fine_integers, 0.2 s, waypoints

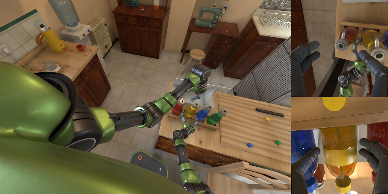R 583 -130 105, 97 16 -20, -16 99 0, 80, tips 0 -49 146, 12 48 147, -12 48 147. L 601 -40 300, -4 29 -95, 14 -94 -30, 79, tips 0 49 146, 12 -48 147, -12 -47 147. Base. Camera 96 30 965, 47 24 -85, 45 -89 0
58329,-12967,10500,-1395,17642,1162,7958,0,-4891,14582,1151,4758,14655,-1152,4796,14665,60099,-4008,29976,-28316,-2122,305,7932,0,4887,14554,1152,-4774,14682,-1152,-4735,14682,0,0,0

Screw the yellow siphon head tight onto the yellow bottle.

58294,-13034,10483,-1375,17669,1278,6603,0,-4225,14583,1151,3944,14654,-1152,3973,14662,60770,-4232,25976,-28373,-2077,337,7964,0,4914,14552,1152,-4754,14673,-1152,-4745,14654,39,-32,1
